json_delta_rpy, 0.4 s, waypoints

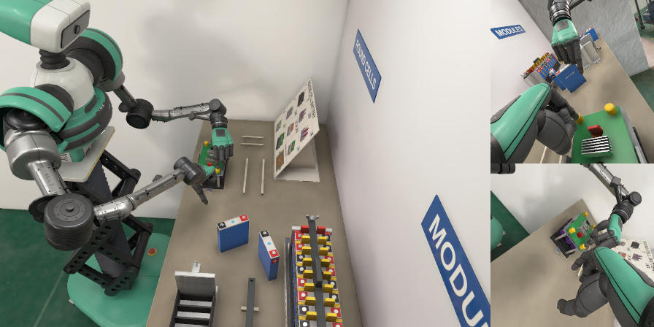R 425 -83 933, 25 3 -97, -12 99 0, 39, tips 15 9 124, 15 84 126, 6 44 74, -10 40 66, -22 39 60. L 444 89 908, 1 -36 -93, -25 90 -36, 0, tips 21 -44 80, 17 -53 126, 6 -44 74, -10 -41 66, -22 -39 60. Base. Camera 594 -916 1785, -4 76 -65, 100 6 1

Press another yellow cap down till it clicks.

{"right": {"position": {"x": 3.3, "y": 0.3, "z": -1.3}, "rotation": {"roll": 0.0, "pitch": 0.2, "yaw": 0.0}, "thumb": {"thumb_x": 0.0, "thumb_y": 0.1, "thumb_z": 0.0}, "index": {"index_x": 0.0, "index_y": 0.2, "index_z": 0.0}, "middle": {"middle_x": 0.0, "middle_y": 0.1, "middle_z": 0.0}, "ring": {"ring_x": -0.1, "ring_y": 0.0, "ring_z": -0.5}, "little": {"little_x": 0.3, "little_y": 0.0, "little_z": 0.0}}, "left": {"position": {"x": 3.6, "y": -0.5, "z": -1.6}, "rotation": {"roll": 0.3, "pitch": 0.4, "yaw": 0.0}, "thumb": {"thumb_x": -0.4, "thumb_y": -0.7, "thumb_z": 0.3}, "index": {"index_x": 0.9, "index_y": 6.3, "index_z": -1.8}, "middle": {"middle_x": 0.0, "middle_y": 0.0, "middle_z": -0.1}, "ring": {"ring_x": -0.2, "ring_y": 0.7, "ring_z": 0.7}, "little": {"little_x": 0.3, "little_y": -0.2, "little_z": -0.4}}, "base": {"forward": 0.2, "left": 0.0, "turn_left": 0.0}}
